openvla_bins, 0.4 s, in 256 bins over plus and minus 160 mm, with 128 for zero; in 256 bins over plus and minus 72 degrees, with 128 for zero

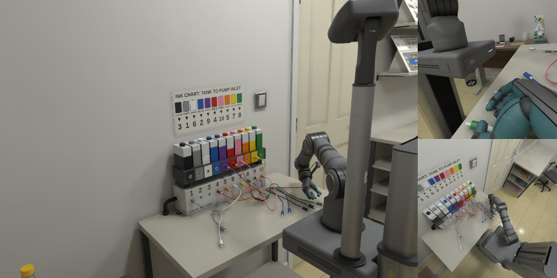R 503 276 1418, 55 72 -42, -76 21 -62, 10, tips 14 22 89, 15 53 90, 5 37 61. Base. Camera 696, -5 -96 -26

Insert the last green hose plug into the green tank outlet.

128 132 129 128 128 128 39 128 128 129 127 131 130 128 128 129 128 128 128
